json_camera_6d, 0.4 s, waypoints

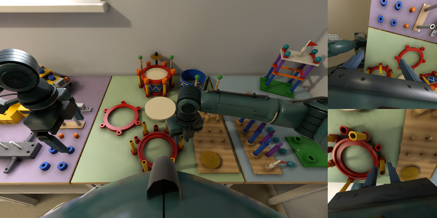R 67 114 543, 0 67 74, 96 -19 18, 30. L -269 66 425, 1 66 75, 0 -75 66, 100. Base. Head 0 48. Camera 545, 0 -67 -74
{"right": {"position": [0.067, 0.114, 0.543], "rotation": [-0.263, -0.718, 0.645, 0.965, -0.194, 0.178], "gripper": 0.030}, "left": {"position": [-0.269, 0.066, 0.425], "rotation": [-1.000, 0.004, 0.006, 0.001, -0.752, 0.659], "gripper": 0.100}, "base": [0.000, 0.000, 0.000], "head": [0.000, 0.838]}

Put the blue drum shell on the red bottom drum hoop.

{"right": {"position": [0.067, 0.073, 0.506], "rotation": [-0.263, -0.723, 0.639, 0.965, -0.195, 0.176], "gripper": 0.030}, "left": {"position": [-0.269, 0.066, 0.425], "rotation": [-1.000, 0.004, 0.006, 0.001, -0.752, 0.659], "gripper": 0.100}, "base": [0.000, 0.000, 0.000], "head": [0.000, 0.838]}
